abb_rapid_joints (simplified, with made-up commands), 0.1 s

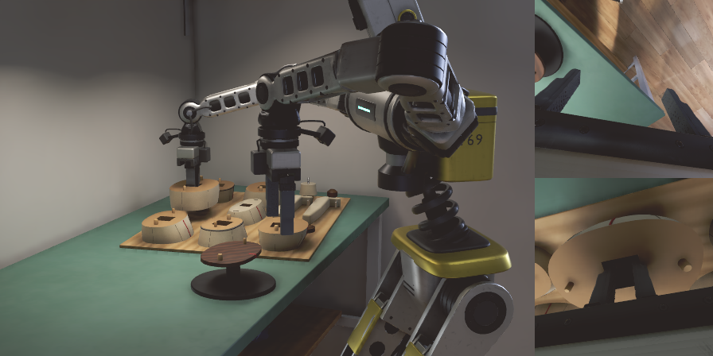R joints 103 79 -119 69 -82 75 13, 392 -589 78, 0 0 -100, -42 -91 0, 22. L joints 132 54 -125 132 -71 76 -112, 320 200 199, 0 0 -100, 0 100 0, 110. Torso joints 379. Base. Camera 566 1414 524, -18 -96 -20, -98 18 0
T_ROB_R: MoveAbsJ [102.6,79.2,-119.3,69.1,-81.8,75.2,13.2], v10, fine, tool0;
T_ROB_R: g_MoveTo 21.8;
T_ROB_L: MoveAbsJ [132.4,54.1,-124.5,131.7,-71.0,76.1,-112.0], v10, fine, tool0;
T_ROB_L: g_MoveTo 110.0;
Set_torso [378.6];
Set_base [0.0,0.0,0.0];

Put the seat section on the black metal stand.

T_ROB_R: MoveAbsJ [107.6,81.4,-116.2,73.8,-85.2,82.4,12.5], v300, fine, tool0;
T_ROB_R: g_MoveTo 27.9;
Set_base [-0.1,0.0,0.0];
